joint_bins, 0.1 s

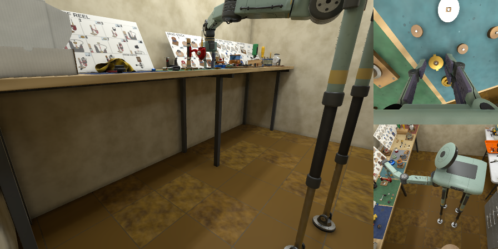R joints -24 98 97 55 80 89 -12, 895 -36 804, 0 0 -100, -32 -95 0, 43. Torso joints 585. Base. Camera -111 862 802, 78 -55 -30, -58 -82 -2

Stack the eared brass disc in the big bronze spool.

128 128 128 128 128 128 128 92 128 128 128 128
